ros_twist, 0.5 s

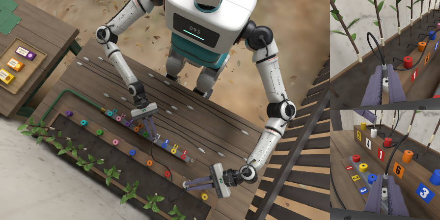R 588 47 97, 58 70 -42, 77 -64 0, 11. L 700 300 160, 64 -64 -43, -71 -71 0, 11. Base. Camera 632 154 1040, -20 -13 -97, -50 86 -2

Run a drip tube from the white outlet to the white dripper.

right_twist: {linear: {x: 0.003, y: -0.011, z: -0.049}, angular: {x: -0.01, y: 0.02, z: 0.00}}
right_gripper: {position: 0.000}
left_twist: {linear: {x: 0.001, y: 0.003, z: -0.043}, angular: {x: -0.01, y: 0.00, z: 0.00}}
left_gripper: {position: 0.000}
cmd_vel: {linear: {x: 0.000, y: 0.000}, angular: {z: 0.000}}
